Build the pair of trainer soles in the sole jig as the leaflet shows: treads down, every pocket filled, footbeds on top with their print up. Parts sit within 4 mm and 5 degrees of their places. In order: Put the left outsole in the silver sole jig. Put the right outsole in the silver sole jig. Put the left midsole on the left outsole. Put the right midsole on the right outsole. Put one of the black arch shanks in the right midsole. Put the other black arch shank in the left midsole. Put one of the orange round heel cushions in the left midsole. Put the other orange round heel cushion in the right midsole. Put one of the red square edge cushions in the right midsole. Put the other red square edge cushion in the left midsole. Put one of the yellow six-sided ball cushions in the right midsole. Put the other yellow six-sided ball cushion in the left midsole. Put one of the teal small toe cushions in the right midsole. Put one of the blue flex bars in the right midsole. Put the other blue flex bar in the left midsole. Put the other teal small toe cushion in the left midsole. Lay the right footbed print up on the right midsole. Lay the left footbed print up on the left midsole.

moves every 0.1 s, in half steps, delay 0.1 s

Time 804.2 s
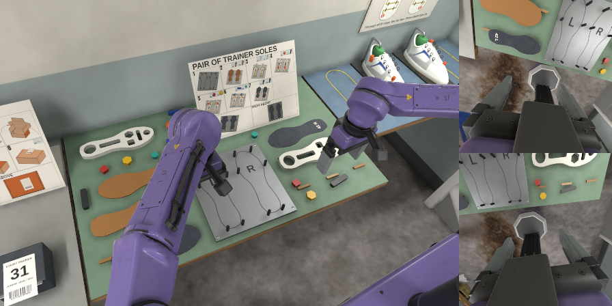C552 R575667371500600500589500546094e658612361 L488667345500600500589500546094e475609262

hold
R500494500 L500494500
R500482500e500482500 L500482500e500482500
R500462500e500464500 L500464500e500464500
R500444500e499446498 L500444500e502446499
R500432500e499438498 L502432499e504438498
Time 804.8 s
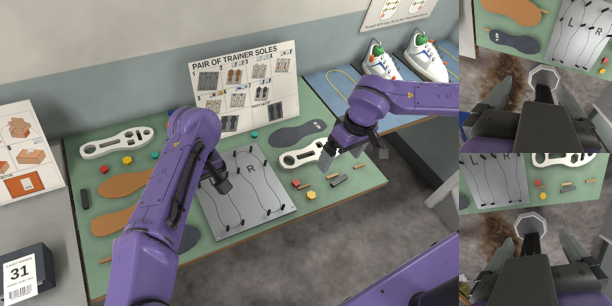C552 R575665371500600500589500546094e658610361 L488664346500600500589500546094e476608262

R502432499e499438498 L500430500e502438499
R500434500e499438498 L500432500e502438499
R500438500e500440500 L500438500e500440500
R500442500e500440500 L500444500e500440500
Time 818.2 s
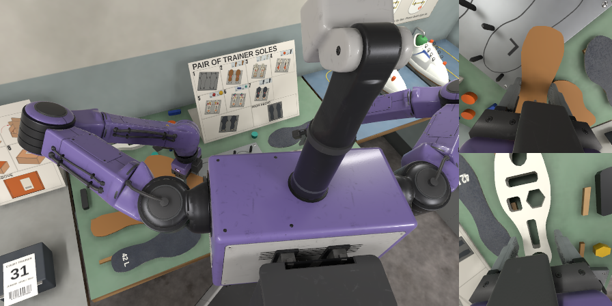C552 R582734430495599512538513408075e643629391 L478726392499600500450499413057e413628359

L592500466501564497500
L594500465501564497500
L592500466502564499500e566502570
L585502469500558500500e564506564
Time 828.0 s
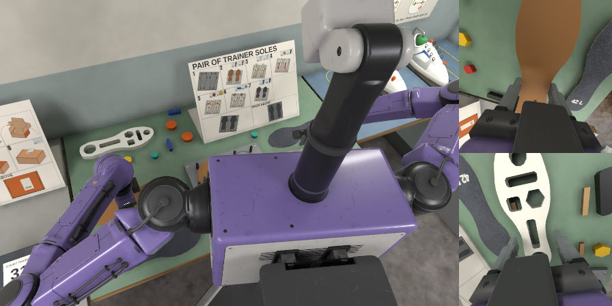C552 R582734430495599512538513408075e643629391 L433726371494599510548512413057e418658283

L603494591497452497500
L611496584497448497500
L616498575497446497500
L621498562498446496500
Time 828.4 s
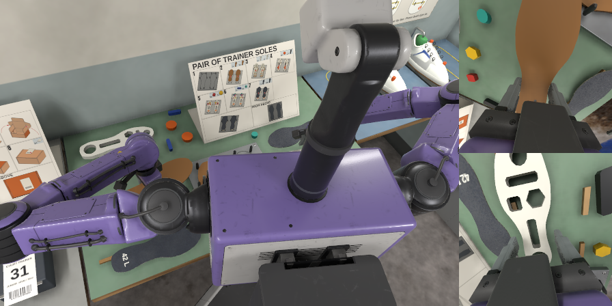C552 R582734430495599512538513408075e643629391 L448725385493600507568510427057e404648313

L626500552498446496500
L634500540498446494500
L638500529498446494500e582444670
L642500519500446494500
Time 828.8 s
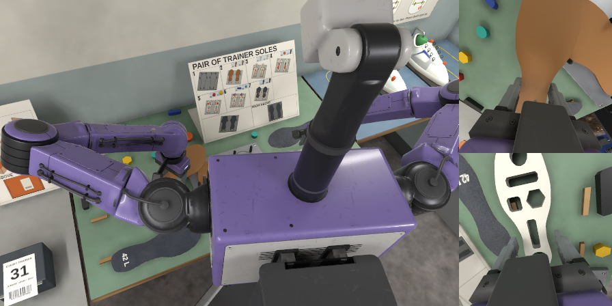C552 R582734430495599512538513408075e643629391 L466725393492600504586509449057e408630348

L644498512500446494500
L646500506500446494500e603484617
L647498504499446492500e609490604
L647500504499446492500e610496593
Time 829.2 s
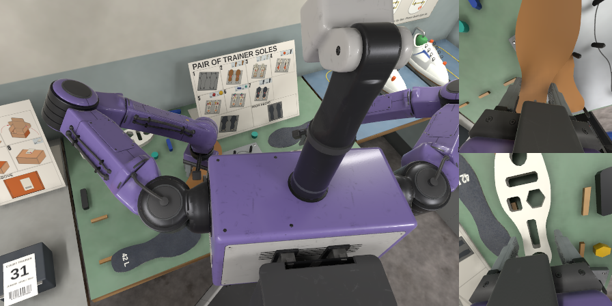C552 R582734430495599512538513408075e643629391 L487725396493600501597507475057e423624371

L646498502501448493500e615498582
L644500503501448493500e619502572
L646500502501446493500e621504562
L645498505501446493500e621504551
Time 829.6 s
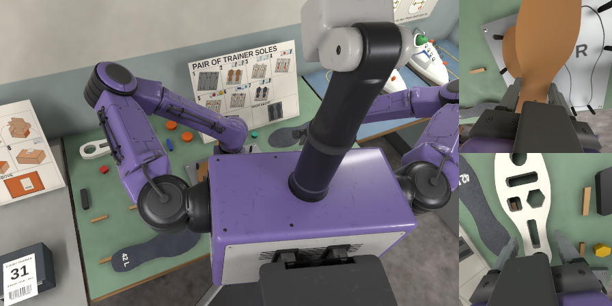C552 R582734430495599512538513408075e643629391 L509725396495600499600505503057e440623385

L640500504501448493500e619506541
L627502503501454493500e606512531
L610508504502460495500
L579516502500470496500
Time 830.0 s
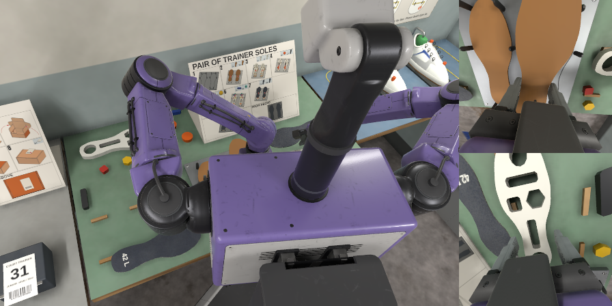C552 R582734430495599512538513408075e643629391 L527725397498600499596503526057e458624392

L553522502501480497500
L527524502
L512522502
L504516500
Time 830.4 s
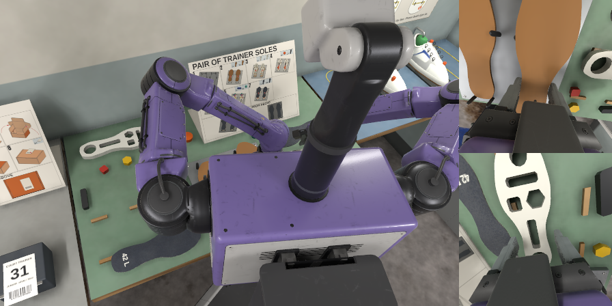C552 R582734430495599512538513408075e643629391 L537728398499600499592501539057e468626394

L502510499
hold
L500502500
hold
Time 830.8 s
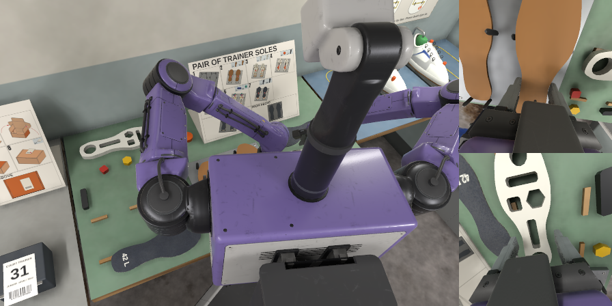C552 R582734430495599512538513408075e643629391 L538730398499600499592501539057e469628395

hold
R495510504 L498502501502500499500
R492520508 L498506501504500498500
R489532511497500499500 L498516501
R491536510 L498526501e503522503
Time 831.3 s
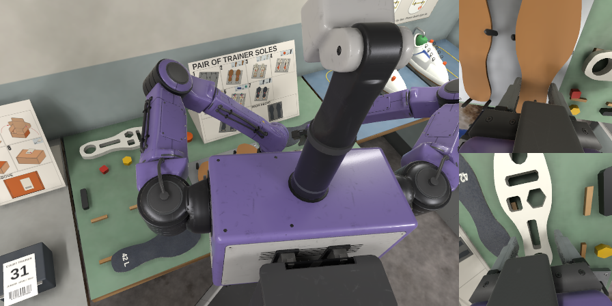C552 R581736431495599512538513408075e642630392 L538731398500600500592500539057e469628395

R493532509 L498532501
R498524505500500500500 L500536500
R499514503 L500536500
L502534499
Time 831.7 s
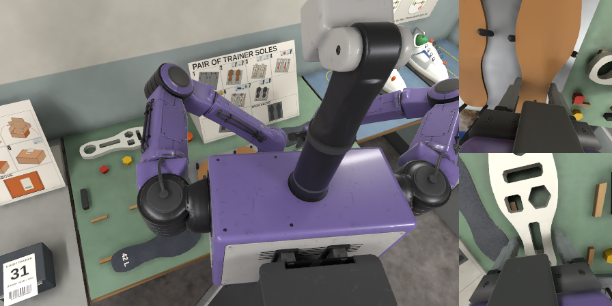C552 R580741432495599511538512408075e639632394 L537736398500600501592500540057e469631395

L501528497
L500518500
hold
hold
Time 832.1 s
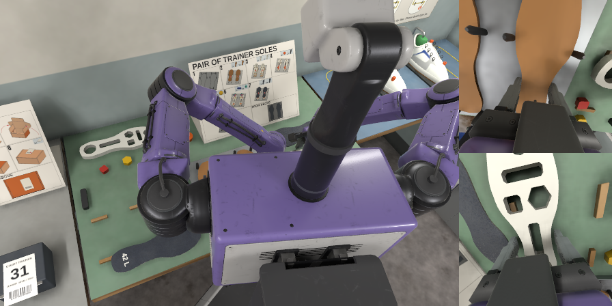C552 R580741432495599511538512408075e639633395 L538740398500600501592500539057e471634396

hold
R500500500500500500460 L500500500500498500512
R500500500500500500460
R500500500500500500460
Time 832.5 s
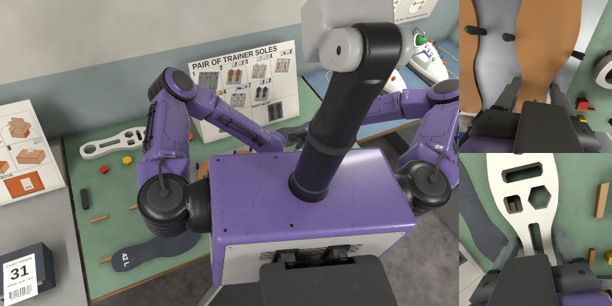C552 R580741432495599511538512408075e639633395 L538740398500600500592500540069e471634396

hold
hold
R500500500500500500460
R500500500500500500490
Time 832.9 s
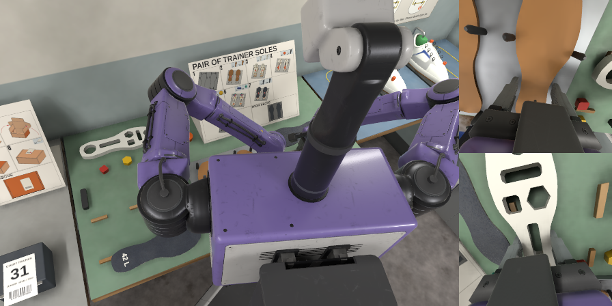C552 R580741432495599511538512408057e639633395 L538740398500600500592500540069e471634396

R500500500500500500490
R500500500500500500490
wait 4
L500488500
R499498498 L500472500
R499486498 L498448501500502500500e485466495
R499470498 L492434501500504500500e475458493
R497442499 L471434508500510500500e457460490
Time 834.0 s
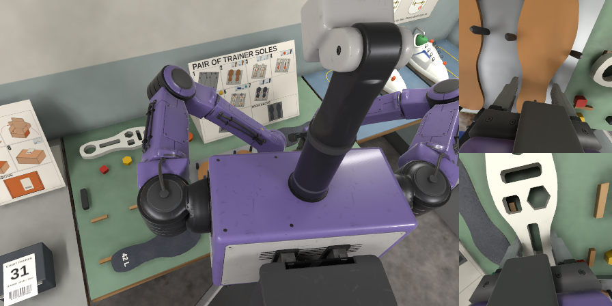C552 R580741432495599511538512408056e639633395 L538737398500600500592500540069e470632395

R494420496500496500500 L448446515500516500500e434470487
R483414490500490500500 L415464525500528500500e412480481
R470422480499482498500 L388480534500536500507e393492473
R450446469497470499500 L367492540500542500500e378496462
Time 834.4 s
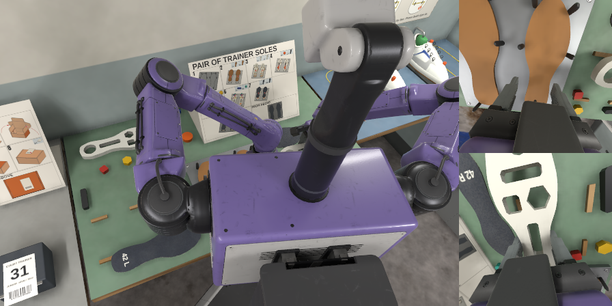C552 R580731432495599511539513409056e642628392 L532728400500600501594499533069e462626393

R431468459497460497500 L356498545500546500500e372506452
R418486450497454497500 L352500546500548500500e372510443
R412494446497450497500 L350500545499550503500e380510435
R411498442497448497500 L350500545499550503500e386514429
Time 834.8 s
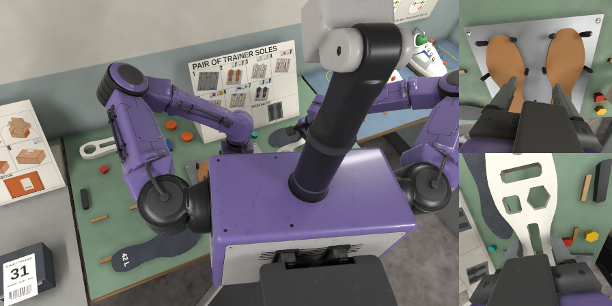C552 R571724426494599509555511417056e639623393 L511727406501600501599499511076e443626387

R411500442497446497500 L350500545501550502500
R411498442497446499500 L348502546501548502500
R411500442497446499500 L348502546501548502500e418518424
R409500443497446499500 L348502546499550503500e428522426
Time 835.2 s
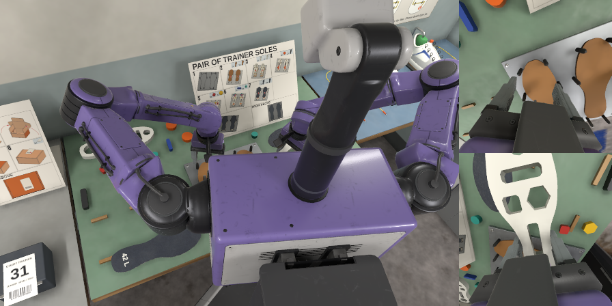C552 R558724418494600506575508435056e629622399 L488727413501600501599499485076e426629376

R411500442497448497500 L348500546499550503500
R409498443498448496500 L349500543500550500500
R411500442498448496500 L350500545500550500500
R411500444498446496500 L350500545500550500500
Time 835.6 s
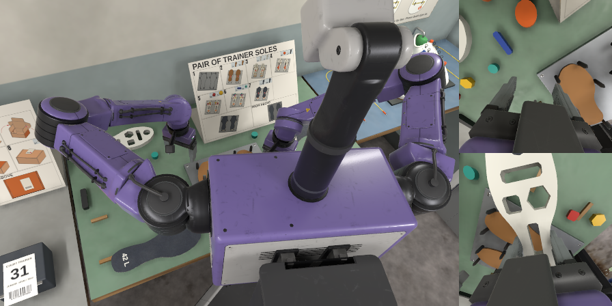C552 R544724409494600503590506458056e617622403 L466727420501600500592499460076e416632365

R411500444498446496500 L348500546501550502500e476518462
R411498444498446496500 L348500546501550502500e481520471
R411498444499446498500 L348498546501550502500e487520479
R411498442501448497500 L350500545501548502500e494518490
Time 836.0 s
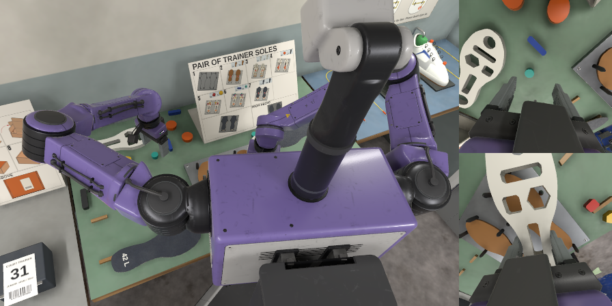C552 R531724401496600501599504485056e602622406 L443727426501600500578499438076e412634358

R411500442501448497500 L350498545501548502500e499522503
R411500444501448497500 L352500545501548502500
R414500445500448496500 L358502544501548502500
R420504449501452497500 L375514539501542502500
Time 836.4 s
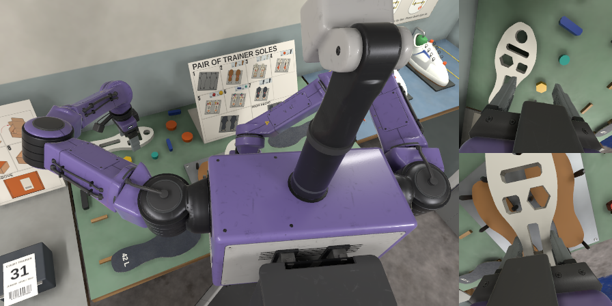C552 R518724392498600500599502512056e588624405 L420727433501600499560499420076e411637357

R430510456501458497500 L398526532501534502500
R449516467500468500500 L431536522503524501500
R467522479500480500500 L460540514
R485524489500488500500 L483534507
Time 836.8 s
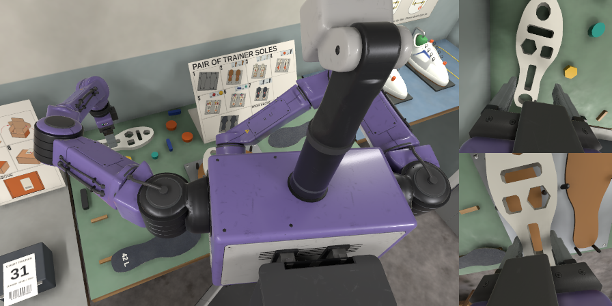C552 R507725385500600500594500533056e575626403 L404729437501600499545499411076e414641362

R493522494 L495528504
R497516497 L499518503
R499512498 L500514500
hold
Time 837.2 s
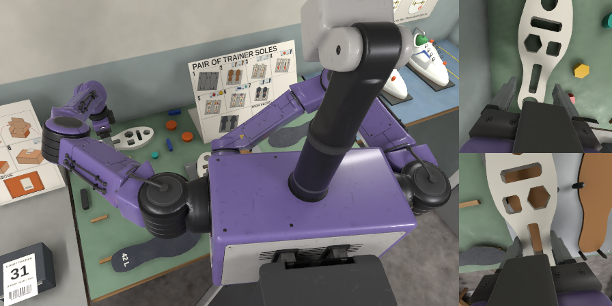C552 R504729383500600500592500540056e572628402 L400735439500600500541500409076e416644364

hold
hold
hold
hold
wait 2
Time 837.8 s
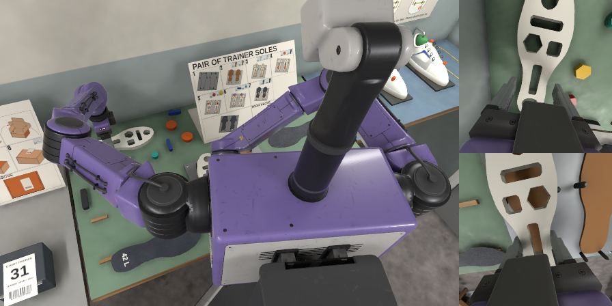C552 R504730383500600500592500540056e572629402 L400736439500600500541500409076e416644365

L503498501
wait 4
R501502502502502499500 L500510500
R502506504 L500522500498500501500
R502518506 L500532500
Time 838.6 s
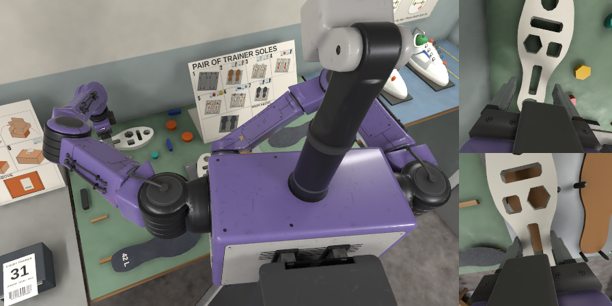C552 R504730383500600500592500540056e572629402 L401736439500600500541500409076e416644365

R502530504 L500536500
R501540502 L500532500
R500542500 L500524500
R502534499 L502514499
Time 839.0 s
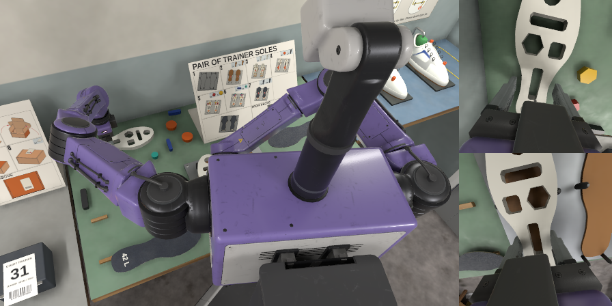C552 R504734384501600500592499539056e571631402 L400741439500600499541499409076e418647367

R502522499
hold
hold
L500500500
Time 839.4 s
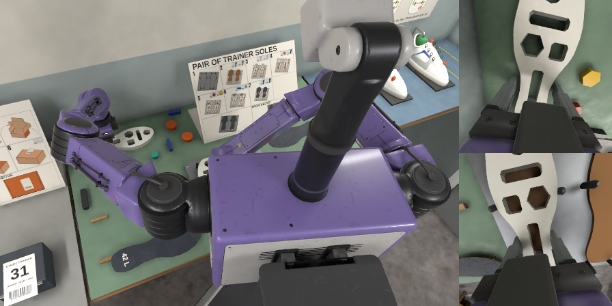C552 R504738384500600500592499539056e570634402 L401743439500600499541499409076e418648367

R500500500499500498512 L500500500500500500460
L500500500500500500460
L500500500500502500460
hold
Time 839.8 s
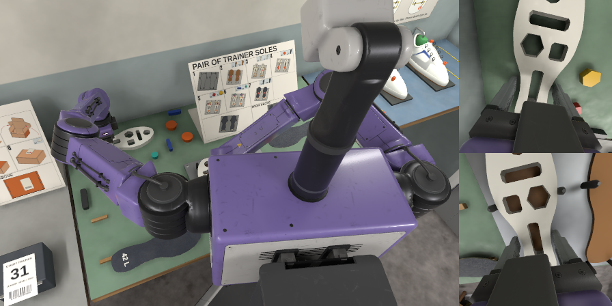C552 R504738384501600500592499539068e570634402 L401743439500600499541500409076e418648367

hold
hold
L502500499500500500460
L500500500500500500490
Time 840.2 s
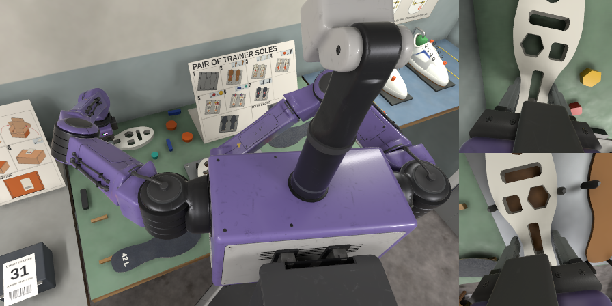C552 R504738384501600500592499539068e569634402 L401743439500600500540500408057e418648367

L502500499500500500490
L500500500500500500490
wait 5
R500488500 L500486500
R502474499 L502468499
R504454500501502502500 L504438498500498500500e479470476
R512442502501504502500 L508416494500496500500
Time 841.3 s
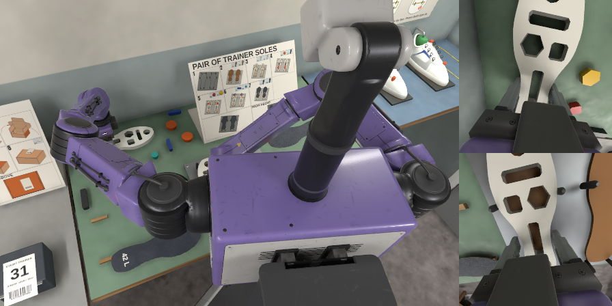C552 R504737384501600500592499539068e570633402 L401742439500600499540500408056e418647367

R533444506500512500500 L524410484500492500500
R556454509500522500500 L544420471500484500500
R585472517500532500500 L571446453500474500500
R607484523500540500468 L597470438500466500500
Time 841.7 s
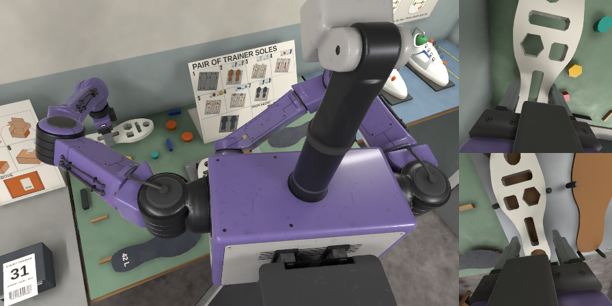C552 R508729384501600500594499535068e575627403 L403729437500600500543500410056e413641361

R623494525500546500500 L616486425499460498500e469480435
R630498526500550500500 L630494417499456498500e473488442
R634500526500552500500 L634498411499452498500e478494448
R634500526500552500500 L636498411499452498500e484494457
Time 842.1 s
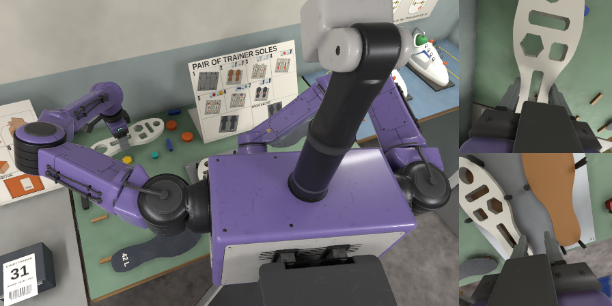C552 R525727388500600501599500513036e591623406 L418726428499600500560501420056e409636352

R637500527499552498500 L636500411499452498500e490496472
R637500527499552498500 L638500414499452498500e492498482
R637500527499552498500 L641500417499450498500
R637500527500554500500 L643500423499450498500
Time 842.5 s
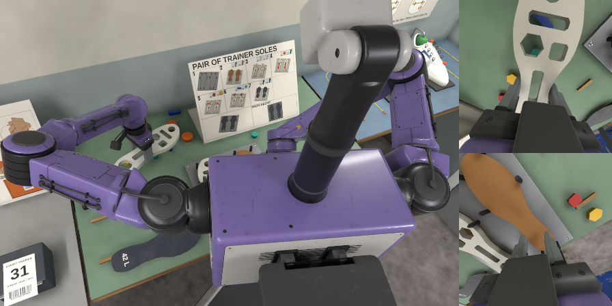C552 R545727393500600500599500486036e610620404 L439725415499600500578501437056e406636346

R636502525500554500500 L647500432499450498500
R637500527500552500500 L650500439499450498500
R637502527499552498500 L652500449499450498500e541484583
R637502527499552498500 L654500458499450498500e556486598
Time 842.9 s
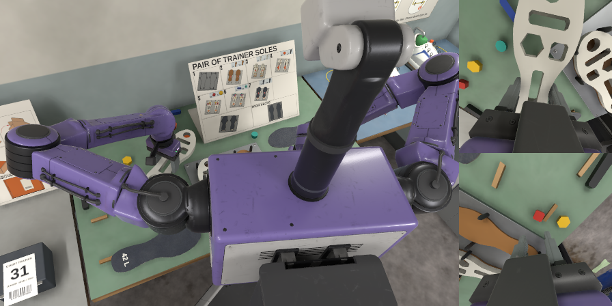C552 R565727397499600501591501459036e630618397 L461725405499600500591501459056e408634351

R638500529499552498500 L656500468499450498500e572482611
R635500528499552498500 L657498476499452498500e593484619
R635500528501552497500 L659498481499452498500e606482618
R628506527502550499500 L661498487500452500500e621490614
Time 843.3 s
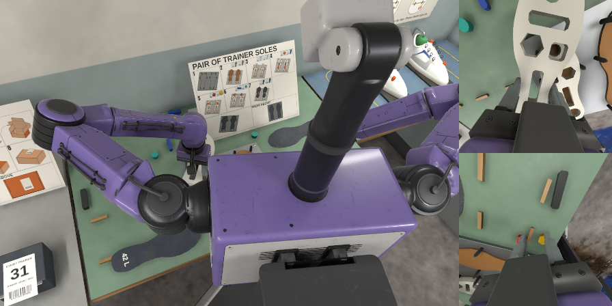C552 R586727402500600500577500436036e648619383 L484726400499600500599501484056e418631367

R611518521502542499500 L661500491502452499500e630494604
R589530517499534498500 L662500493502452499500e641498593
R561538511499522498500 L660500494501452497500e641500578
R536540509 L656500495501452497500e642502564
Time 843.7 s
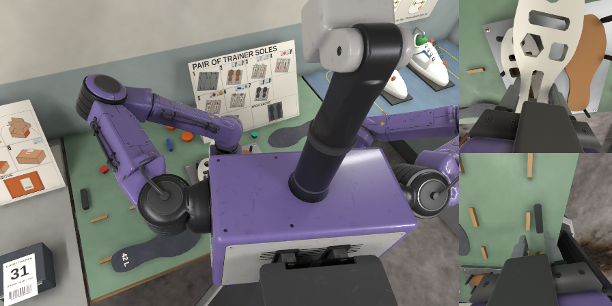C552 R603729405499600501560501420036e660623369 L508726398499600500600501509056e437630384

R518534506 L643502495501456497500e633506549
R507526501 L624504496501462497500e614510535
R503518501 L592510498501472497500
R502512499 L562514498499482498500
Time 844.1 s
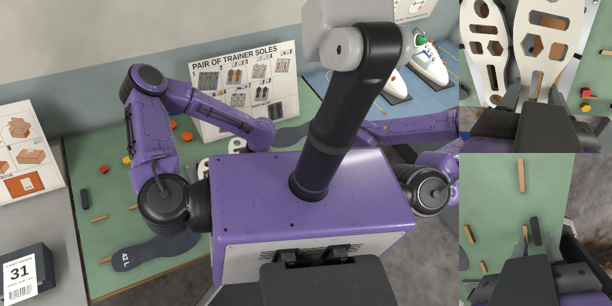C552 R608734406500600500556500417036e661625370 L528726398499600500595501530056e457630393

L535518501499490498500
L515518500
L505514502
L501510502
